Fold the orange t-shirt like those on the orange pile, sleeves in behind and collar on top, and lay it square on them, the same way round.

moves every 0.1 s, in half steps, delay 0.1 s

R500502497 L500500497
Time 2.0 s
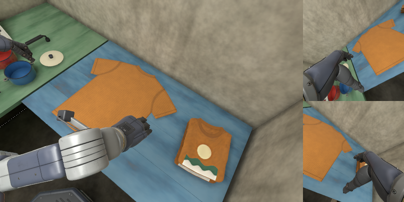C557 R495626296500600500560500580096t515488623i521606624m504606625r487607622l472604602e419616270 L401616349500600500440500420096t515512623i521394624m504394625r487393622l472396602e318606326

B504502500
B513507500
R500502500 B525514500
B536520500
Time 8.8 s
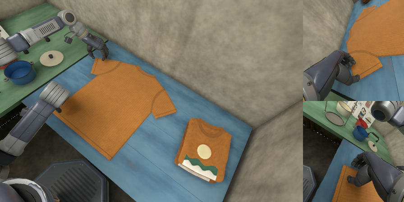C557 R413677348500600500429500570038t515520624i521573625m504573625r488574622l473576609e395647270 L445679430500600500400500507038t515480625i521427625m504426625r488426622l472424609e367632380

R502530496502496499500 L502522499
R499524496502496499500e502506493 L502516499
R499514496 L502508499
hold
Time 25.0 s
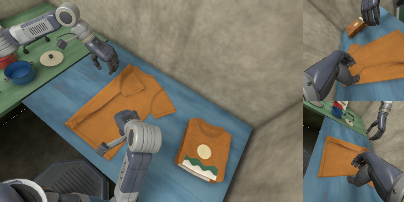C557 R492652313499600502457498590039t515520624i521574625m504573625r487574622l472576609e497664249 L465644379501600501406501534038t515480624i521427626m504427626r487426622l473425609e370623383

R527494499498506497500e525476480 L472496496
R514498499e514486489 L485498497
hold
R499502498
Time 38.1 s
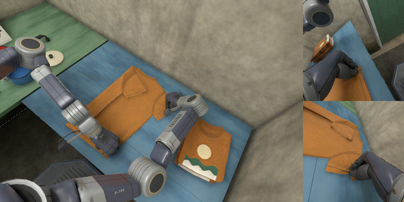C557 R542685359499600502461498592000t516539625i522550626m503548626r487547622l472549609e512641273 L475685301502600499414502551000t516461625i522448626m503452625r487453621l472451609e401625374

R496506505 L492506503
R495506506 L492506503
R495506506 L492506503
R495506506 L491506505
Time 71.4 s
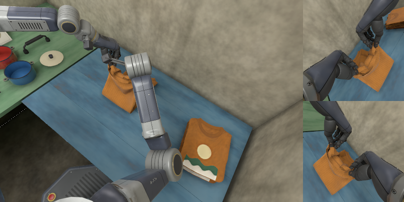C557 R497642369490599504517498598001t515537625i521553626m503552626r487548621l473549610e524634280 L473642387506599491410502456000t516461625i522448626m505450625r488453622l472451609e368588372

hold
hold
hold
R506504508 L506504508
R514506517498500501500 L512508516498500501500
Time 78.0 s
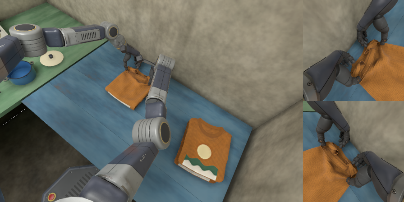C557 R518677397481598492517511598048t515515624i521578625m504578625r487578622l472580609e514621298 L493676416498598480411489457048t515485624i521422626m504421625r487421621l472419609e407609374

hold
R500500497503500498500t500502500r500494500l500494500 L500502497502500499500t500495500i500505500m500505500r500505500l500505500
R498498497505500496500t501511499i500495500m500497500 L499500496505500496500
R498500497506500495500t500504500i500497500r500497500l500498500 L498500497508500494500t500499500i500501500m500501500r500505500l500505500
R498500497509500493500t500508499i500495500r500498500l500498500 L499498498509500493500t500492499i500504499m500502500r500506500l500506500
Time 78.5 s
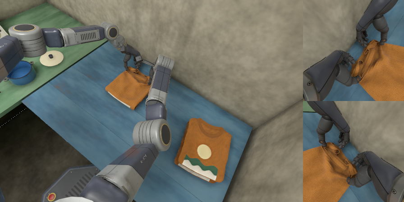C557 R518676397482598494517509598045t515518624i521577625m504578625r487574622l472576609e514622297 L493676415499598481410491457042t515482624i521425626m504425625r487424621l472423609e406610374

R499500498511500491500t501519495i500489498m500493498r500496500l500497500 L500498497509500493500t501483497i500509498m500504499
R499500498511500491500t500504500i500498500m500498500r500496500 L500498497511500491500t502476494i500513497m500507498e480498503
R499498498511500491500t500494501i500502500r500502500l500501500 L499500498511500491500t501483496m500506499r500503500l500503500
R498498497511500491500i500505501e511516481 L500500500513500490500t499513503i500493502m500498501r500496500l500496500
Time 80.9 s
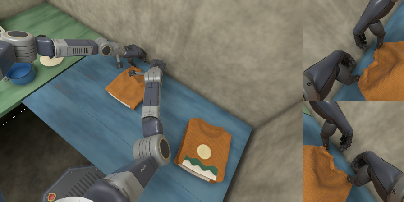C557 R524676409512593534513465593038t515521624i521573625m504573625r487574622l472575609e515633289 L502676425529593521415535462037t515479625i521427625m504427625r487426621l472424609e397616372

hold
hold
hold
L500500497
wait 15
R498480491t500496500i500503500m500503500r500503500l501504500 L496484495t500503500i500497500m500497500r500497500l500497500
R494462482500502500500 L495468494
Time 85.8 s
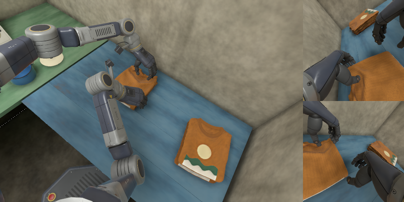C557 R497666356498598521600499510044t515517624i521576625m504576625r487577622l473579609e497651277 L508665392497600492409500542043t515482625i521424625m504424625r487423621l472421609e422606371

R499502498
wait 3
L499502498
R500500500
hold
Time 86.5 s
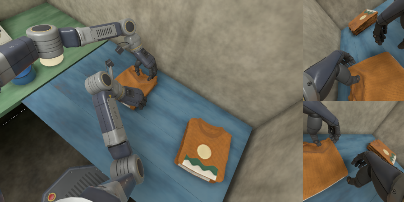C557 R497666355499598521600500508044t515517624i521576625m504576625r487577622l473579609e497651277 L509665392497600492409500542043t515482625i521424625m504424625r487423621l472421609e423606371

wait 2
R497502500 L499500498
R496502501 L496500501 B500500498
R494500502500498500500 L491500502e494492505 B500500496
R491500502 L488502504501498502500 B500500494
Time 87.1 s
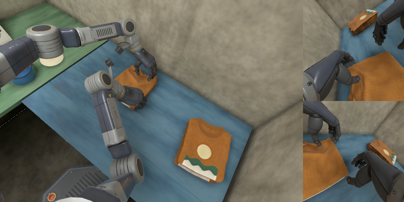C557 R497666356499598521600500508044t515517624i521576625m504576625r487577622l473579609e497651278 L508665392497600492409500542043t515482625i521424625m504424625r487423621l472421609e423606371

R488500504500496500500 L485500507501496502500 B501500493
R486502505501496502500 L481500508500496500500 B501500491
R483502508501496502500 L479502509500496500500 B501500490
R481502508500494500500 L475502510500494500500 B501500488
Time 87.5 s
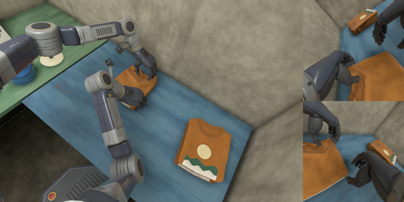C557 R497666356498598521600500509044t515517624i521576625m504576625r487577622l473579609e497650277 L508665392496600492409500542043t515482625i521424625m504424625r487423621l472421609e422605373

R479500509500494500500 L470500511500494500500 B501501486
R477502510500494500500 L469500512500494500500 B501501484
R474500512500494500500 L465500514500494500500 B501500483
R473500514500492500500 L462502517500494500500 B501500482
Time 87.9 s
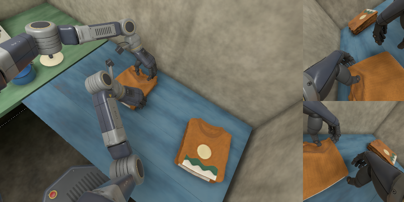C557 R497666356498598521600500509044t515517624i521576625m504576625r487577622l473579609e497649277 L508665392496600492409500542043t515482625i521424625m504424625r487423621l472421609e420606375

R473500514500492500500 L462502517500492500500 B501500481
R470502513500492500500 L461500518500492500500e458498508 B502500480
R468502515500492500500 L456500519500492500500e456496509 B502500479
R468500517502492499500 L456500519500490500500e452500507 B502501478
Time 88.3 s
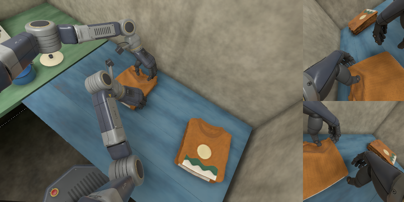C557 R497666356498598520600500509044t515517624i521576625m504576625r487577622l473579609e497648276 L508665392496600492409500542043t515482625i521424625m504424625r487423621l472421609e419607378

R468500517502490499500 L455502517500490500500e455502507 B501501477
R464502515500490500500 L452500520500492500500 B501500477
R464502515501490502500 L453500521500492500500 B502500477
R465500517501490502500e495488516 L453500521500490500500 B502500476
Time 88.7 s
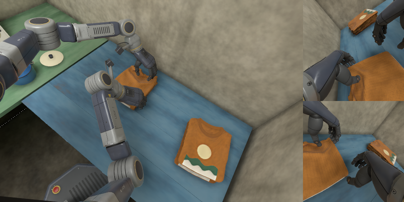C557 R497666356499598520600499509044t515517624i521576625m504576625r487577622l473579609e496646275 L508665392496600492409500542043t515482625i521424625m504424625r487423621l472421609e417607381

R466500519500490500500 L453502521500490500500 B502501476
R465500517500490500500 L452502520500490500500 B502501476
R462500517500490500500 L452500520500490500500 B502501476
R465502517500492500500 L453500521500492500500e456496502 B501500476
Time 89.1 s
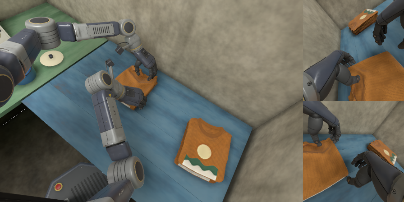C557 R497666356498598521600500509044t515517624i521576625m504576625r487577622l473579609e496644274 L509665392497600492409500542043t515482625i521424625m504424625r487423621l472421609e416608384

R468502515500492500500 L455500520500492500500 B501500477
R468500515500490500500 L456500519501492502500 B502500478
R467500516500490500500 L458502518501492502500 B502500479
R469502516501492502500 L458502518500492500500 B502500480
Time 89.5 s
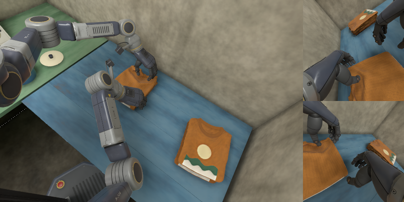C557 R497666355498598520600500509044t515517624i521576625m504576625r487577622l473579609e495643273 L509665392497600492409500542043t515482625i521424625m504424625r487423621l472421609e416608385

R471502512501494502500 L459500516500492500500 B501501480
R471500512502494499500 L464500515500492500500e466496499 B501501481
R474500512502492499500 L465500514500494500500 B501500483
R477500510500492500500 L468500515500494500500 B501500485
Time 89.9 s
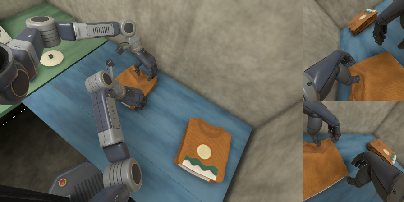C557 R497666356498598521600500508044t515517624i521576625m504576625r487577622l473579609e494641272 L509665391496600492409500542043t515482625i521424625m504424625r487423621l472421609e415608386

R481500508500494500500 L473500511500494500500 B501500485
R481500508500496500500 L475500510500494500500 B501500487
R483502508500496500500 L478500507500496500500 B501500489
R486502505500496500500 L481500508500496500500 B501500490
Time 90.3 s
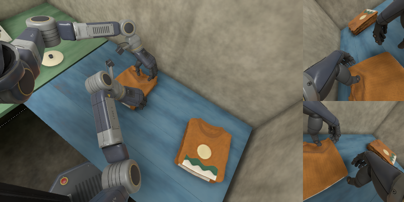C557 R497666355498598521600500508044t515517624i521576625m504576625r487577622l473579609e493640271 L509665391497600492409500542043t515482625i521424625m504424625r487423621l472421609e415609386

R488500504 L484500505 B501500492
R490500503500498500500 L488500504500498500500 B500501494
R491500502 L491500502 B500501496
hold
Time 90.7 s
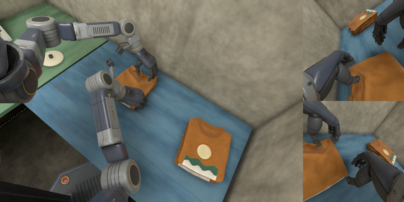C557 R498666355498598520600500508044t515517624i521576625m504576625r487577622l473579609e493640271 L509665391497600492409500543043t515482625i521424625m504424625r487423621l472421609e415609386

B500500499
L500502497
hold
hold
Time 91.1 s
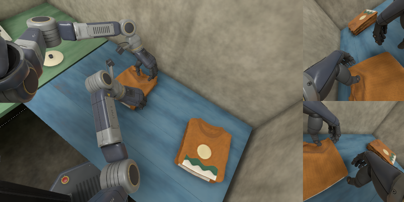C557 R497666355498598520600500508044t515517624i521576625m504576625r487577622l473579609e493639271 L509665391497600492410500543043t515482625i521424625m504424625r487423621l472421609e416609387

R504504505500502500500 L509504498500502500500
R509506511503506500500 L519506498501504502500
R511508517504508502500 L524510499502506503500
R512512519504508502500 L526512500501506504500
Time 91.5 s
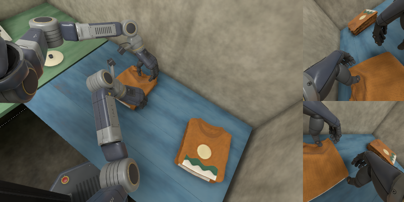C557 R498666357499598520600500507044t515517624i521576625m504576625r487577622l473579609e492639272 L510666392496600492410500544043t515482625i521424625m504424625r487423621l472421609e418609387

R512514519504508502500 L527516499500508503500
R512518516504510502500 L526518500501508502500
R510518513506510501500 L523520500502508503500
R506520511504510499500 L517522499502508503500
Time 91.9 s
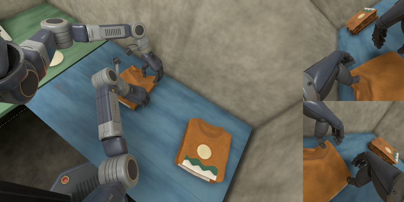C557 R501670361499597523600502499044t515517624i521576625m504576625r487577622l473579609e491636274 L517669392493600493413497549043t515482625i521424625m504424625r487423621l472421609e427610387

R503522508503508500500 L511524501502506503500
R504524505 L507524502501506502500
R502524503 L503526500
R501526502 L500526500e509504498
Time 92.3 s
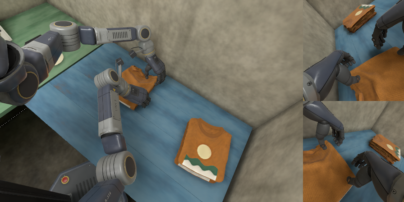C557 R503674364500597526600502494044t515517624i521576625m504576625r487577622l473579609e490635276 L520673393490599494415495553043t515482625i521424625m504424625r487423621l472421609e434612386

R499524498 L500522500e510502500
R499520498 L500518500
R499518498 L500518497
R499518498 L500516497
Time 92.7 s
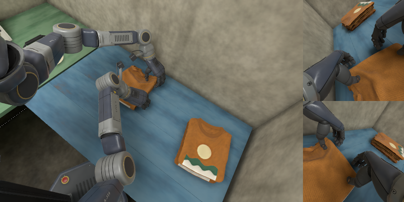C557 R503679364500597526600502494044t515517624i521576625m504576625r487577622l473579609e489636276 L520679393490599494416495554043t515482625i521424625m504424625r487423621l472421609e435613385

R499516498 L499516498
R500514497 L499514498
R500512497 L499512498
R499510498 L499510498
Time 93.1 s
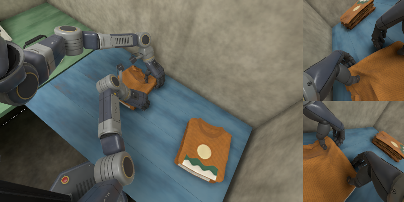C557 R503683365500597525600502494044t515517624i521576625m504576625r487577622l473579609e488636275 L520683393490599494416495554043t515482625i521424625m504424625r487423621l472421609e436615384

R499508498 L500508497t500501500
R499508498t499500500 L500508497
R500508497
L499506498
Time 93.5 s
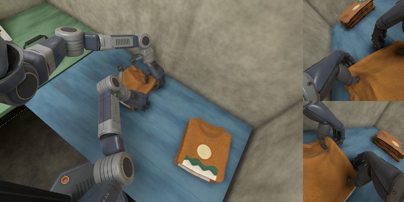C557 R503684365500597526600502494044t515517624i521576625m504576625r487577622l473579609e488637275 L520684393490599495416495554044t515482625i521424625m504424625r487423621l472421609e436616384

Rt499500501
hold
Rt499504500i500496500m500496500r500495500l500497500 Lt500496500i500504500m500504500r500504500l500505500
R499508498500500500500t500505500i500495500m500495500l500496500 L496506501501500502500t500495500i500505500m500505500r500505500l500506500
R497508500501500502500t500505500m500495500r500495500l500496500 L494506502504500505500t500495500i500505500m500505500r500505500l500506500
R496506501t500505500i500495500m500495500r500495500l500496500 L496504501504500505500t500495500i500505500m500505500r500505500l500506500
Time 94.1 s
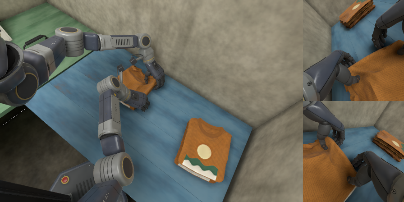C557 R503684365499596526600503494040t515519625i521573625m504573625r487573622l473577609e488637275 L520684393490599495416494554039t515481625i521427625m504427625r487426621l472425609e437615384

R496506501501502502500t500505500i500495500m500495500r500495500l500496500 L496504501502500503500t500496500i500505500m500505500r500505500l500505500
R496506501502500503500t500505500m500495500r500495500l500496500 L494504502502500503500t500495500i500505500m500505500r500505500l500505500
R496506501502500503500t501505500i500495500m500495500r500495500l500495500 L494504502504500505500t499495500i500505500m500505500r500505500l500505500
R496506501t501505500i500495500m500495500r500495500l500495500 L494504502504500505500t499495500i500505500m500505500r500505500l500505500
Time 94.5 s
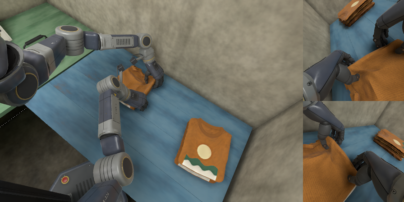C557 R502684365497596528600505494029t514524625i521568625m504567625r487567622l473572609e488637275 L519684394486599498416490554028t516476625i521433625m504433625r487432621l472432609e437614384

R496506501501500502500t501505500i500495500m500495500r500495500l500495500 L494504502504500505500t499495500i500505500m500505500r500505500l500505500
R496506501502500503500t500506500i500495500m500495500r500495500l500495500 L494504502504500505500t499495500i500505500m500505500r500505500l500505500
R496506501t500506500i500495500m500495500r500495500l500494500 L494502502504500505500t499495500i500506500m500505500r500505500l501505500
R496506501502500503500t500506500i500494500m500495500r500495500l500494500 L494502502504500505500t499495500i500506500m500506500r500505500l501505500
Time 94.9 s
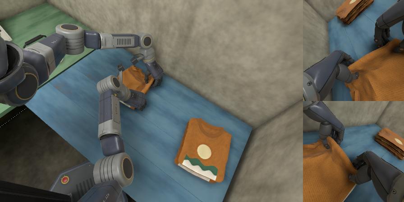C557 R501684366495596529600507494019t515528625i521563626m504561625r487561622l472566609e488637275 L518684395483598501417485553017t516470625i521438626m504438626r487438621l472438609e438613385

R496506501t501507500i500494500m500494500r500495500l500494500 L494504502504500505500t499494500i500506500m500506500r500505500l500505500
R496506501501500502500t501507500i500493500m500494500r500495500l500494500 L492504503504500505500t499494499i500507499m500506499r500505500l500504500
R496506501502500503500t500508499i500492499m500494499r500495500l500494500 L492504503504500505500t499492499i500508499m500507499r500505500l500505500
Rt500508499i500492499m500493499r500494500l500494500 L494504502t500497499i500508499m500507499r500505500l500505500
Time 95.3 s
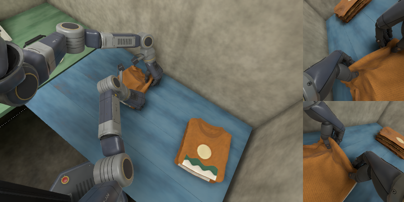C557 R500684367493595530599509494010t515532625i521558626m504557626r487556622l472559609e488637275 L517684395480598503417481553010t516468625i521443626m504443626r487443622l472443609e438612385

Rt500504499i500492498m500493499r500494500l500494500 Lm500507499r500505500l500505500
Ri499492498m500493499r500495500l501494500 Li499502499m500508499r500506500l500504500
Rt500512497i499493498m501496498 Lt500487497i499507498m500504498
Rt502526491i498487495m501494496 Lt502473491i498513495m501506496
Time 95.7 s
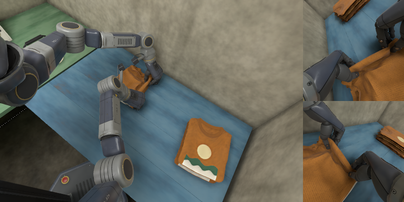C557 R500684367492595532599510494003t515534626i522552626m503552627r487550622l472552610e488637275 L517684396478598504418479553008t515470626i522448626m504447627r487449622l472449609e438611385

Rt504538483i498481491m501491494 Lt504462484i498520491m501509494
Rt504540480i498479490m501489494 Lt504459481i498522490m501511494
R499506498i498479490 Lm501511494
hold
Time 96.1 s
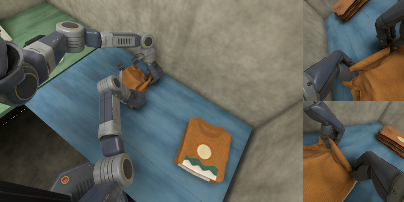C557 R500684367492595532599510495000t515537625i520551626m503551626r487548622l473549610e488637275 L517684396478597504418479553004t515467625i521448626m504448626r487452622l472451609e438611385

Lt504460481i498523490m501512494
hold
hold
Rt504539480m502488494
hold
